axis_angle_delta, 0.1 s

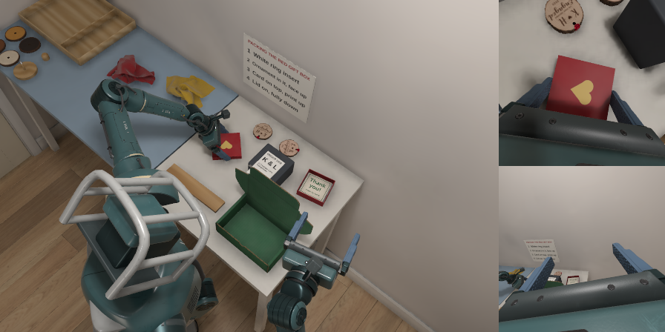R 450 -25 1290, 67 74 -7, 74 -66 13, 110. L 329 552 818, 50 -9 -86, -15 -99 1, 104. Base. Camera 170 -376 2215, 14 50 -85, 97 -23 2

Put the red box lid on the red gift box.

right position: 0.0 0.0 0.0
left position: 0.0 0.0 -0.1; rotation: 0.79 0.54 0.30 0.1; gripper: 10.0
base: 0.0 0.0 0.0
